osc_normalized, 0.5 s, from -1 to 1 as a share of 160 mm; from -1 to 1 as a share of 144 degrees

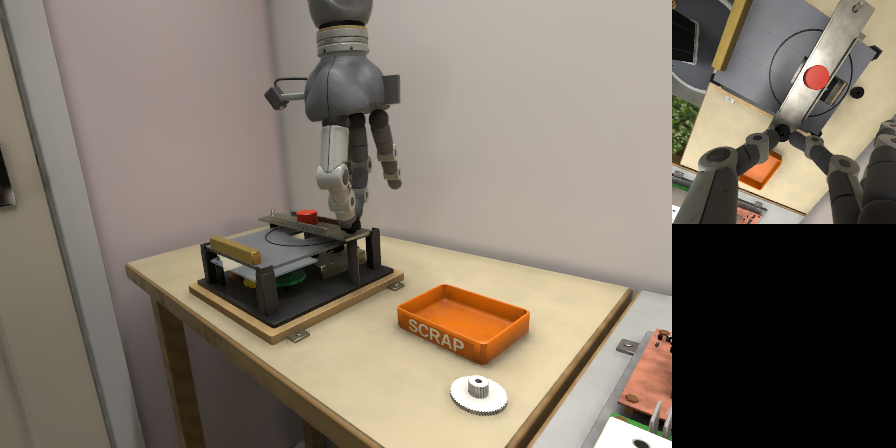R 551 -112 924, 1 2 -100, 97 24 1, 12, tips 0 -19 176, 30 122 159, 0 17 178, -30 122 159. Camera 138 -383 1028, 79 56 -25, 57 -82 -7

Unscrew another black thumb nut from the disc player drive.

[-0.008, -0.018, 0.001, 0.002, 0.009, -0.377, 0.84, 0.000, 0.000, 0.000, 0.000, 0.000, 0.000, 0.000, 0.000, 0.000, 0.000, 0.000, 0.000]
